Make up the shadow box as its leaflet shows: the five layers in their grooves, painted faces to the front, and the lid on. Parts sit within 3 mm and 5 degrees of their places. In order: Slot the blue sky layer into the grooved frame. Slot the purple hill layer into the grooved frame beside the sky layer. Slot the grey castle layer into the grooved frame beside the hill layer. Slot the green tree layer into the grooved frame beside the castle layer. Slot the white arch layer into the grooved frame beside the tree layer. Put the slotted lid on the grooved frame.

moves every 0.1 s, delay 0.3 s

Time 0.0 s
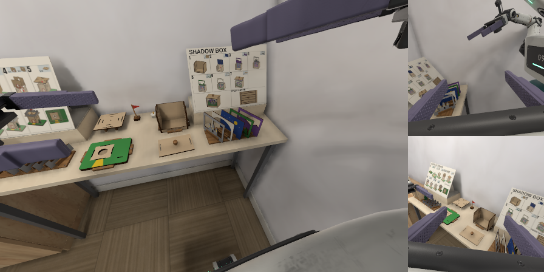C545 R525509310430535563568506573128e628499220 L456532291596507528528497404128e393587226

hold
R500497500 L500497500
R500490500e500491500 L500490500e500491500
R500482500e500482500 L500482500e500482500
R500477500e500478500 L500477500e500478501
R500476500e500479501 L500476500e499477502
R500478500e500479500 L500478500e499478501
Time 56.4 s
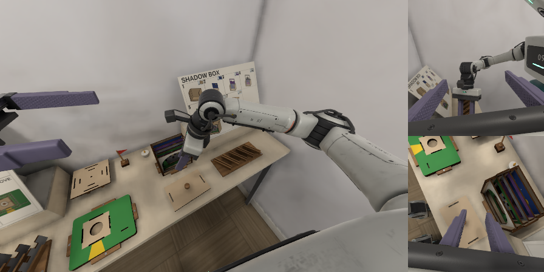C545 R482606319461592504510500599042e582559312 L456532291596507528528497404128e393587226

R505521491500518500500
R504522491500517500500
R503523494500515500500
R502521497500512500500
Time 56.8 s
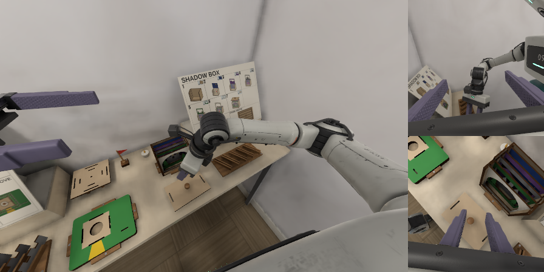C545 R485615314464592516540500591042e583566309 L456532291596507528528497404128e393587226

R501516499500508500500
R501510500500505500500
hold
hold
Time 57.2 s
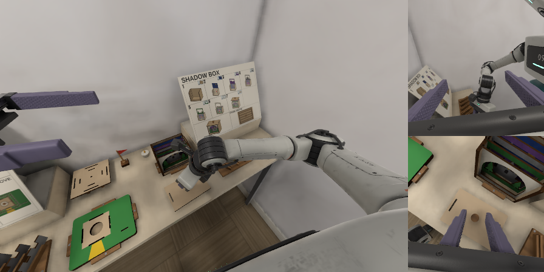C545 R486624311467592523557500582042e582571307 L456532291596507528528497404128e393587226

hold
R500509500
R500519500
R499521500
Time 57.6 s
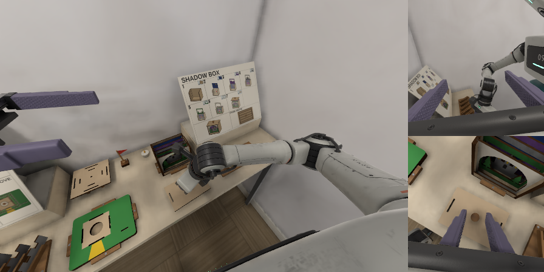C545 R486626311468592524561500579042e581573306 L456532291596507528528498404128e393587226

R499518500
R500510500
hold
R500500500
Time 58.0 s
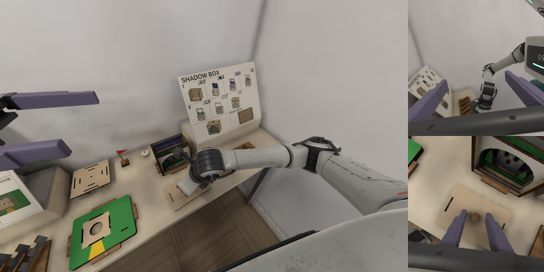C545 R486633311468592524561500579042e582575305 L456532291596507528528497404128e393587226

R500500500500500500460
R500500500500500500460
R500501500500500500460
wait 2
R500500500500500500474
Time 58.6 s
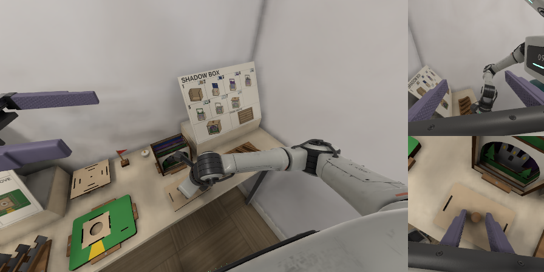C545 R486635311468592524561500579042e582576304 L456532291596507528528498404128e393587226

R500498500
R500492500
R499483501
R498473503
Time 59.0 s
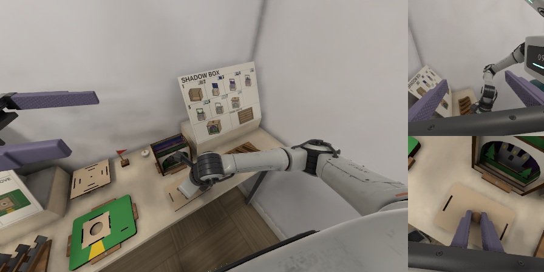C545 R486635311468592524561500579020e582576304 L456532291596507528528497404128e393587226

R497465506500501500500
R495459508
R494455509500501500500
R494454511500501499500
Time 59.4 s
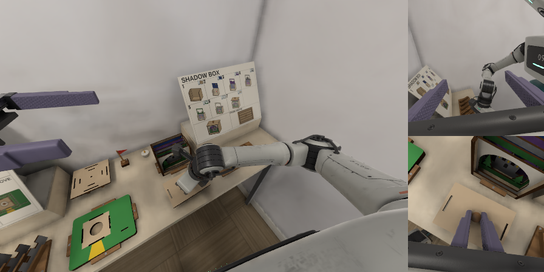C545 R485627312468592524561500579020e581574306 L456532291596507528528498404128e393587226

R492456515500502499500
R486465524e483477511
R481475533500501500500
R478487539500501501500
